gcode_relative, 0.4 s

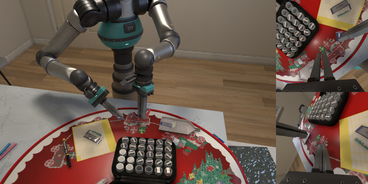R 362 -233 53, 65 42 -64, -18 -73 -66, 0. L 432 -170 88, 10 -11 -99, -99 -12 -9, 7. Camera 970 -541 694, -66 44 -61, 55 83 -1

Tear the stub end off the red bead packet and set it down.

T1 G91 G1 X0.0 Y-3.5 Z-20.9 A0.0 B0.9 C-0.5 S2.0
T2 G91 G1 X34.5 Y46.3 Z3.1 A-2.1 B-15.0 C-4.8 S5.4
